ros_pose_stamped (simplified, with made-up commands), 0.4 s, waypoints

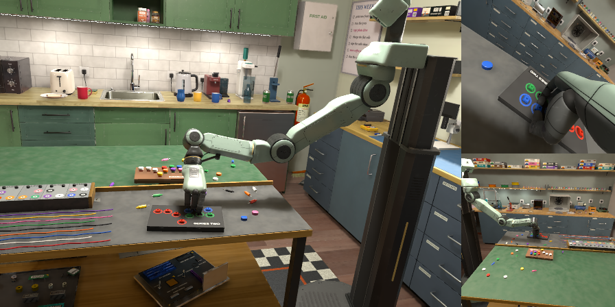R 703 229 20, 0 0 -100, -15 99 0, 6, tips 22 37 128, 24 71 130, 8 54 76, -14 52 67. Base. Camera 613 1391 630, -1 -95 -31, -100 -1 7
pose: {position: {x: 0.7027, y: 0.2294, z: 0.0197}, orientation: {x: 0.077, y: -0.997, z: -0.001, w: 0.001}}
gripper: {position: 0.0059}
thumb: {thumb_x: 0.0217, thumb_y: 0.0372, thumb_z: 0.1282}
index: {index_x: 0.0244, index_y: 0.0706, index_z: 0.1300}
middle: {middle_x: 0.0084, middle_y: 0.0539, middle_z: 0.0759}
ring: {ring_x: -0.0141, ring_y: 0.0518, ring_z: 0.0673}
base: {forward: 0.0000, left: 0.0000, turn_left: 0.000}

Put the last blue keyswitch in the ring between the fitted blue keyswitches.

pose: {position: {x: 0.7026, y: 0.2293, z: 0.0327}, orientation: {x: 0.073, y: -0.997, z: 0.003, w: -0.001}}
gripper: {position: 0.0142}
thumb: {thumb_x: 0.0216, thumb_y: 0.0332, thumb_z: 0.1284}
index: {index_x: 0.0231, index_y: 0.0781, index_z: 0.1301}
middle: {middle_x: 0.0084, middle_y: 0.0529, middle_z: 0.0829}
ring: {ring_x: -0.0132, ring_y: 0.0487, ring_z: 0.0742}
